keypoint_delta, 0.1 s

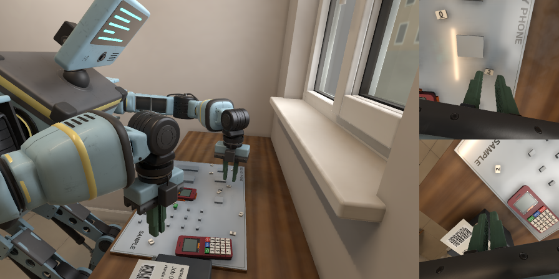R -94 346 405, 0 100 0, 60 0 80, 6. L 89 406 747, -1 100 0, 96 1 -29, 21. Base. Camera 460, 2 34 94, 100 -4 0

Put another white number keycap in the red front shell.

R500500500498500497503500504 L500513500500499500500499500 B500500500
